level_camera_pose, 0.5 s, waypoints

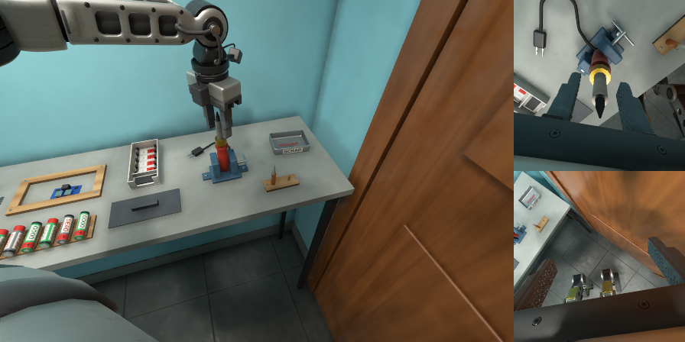R 263 -80 30, 21 87 45, 90 0 -43, 110. L -87 323 451, 0 100 0, 74 0 -67, 44. Base. Head 25 46. Camera 474, 0 72 70, 100 0 0
R566480258521587545590500457110 L478581363500600500574500433044 B500500500 E500500

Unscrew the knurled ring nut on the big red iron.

R566480257 L479587363500600500573499432044
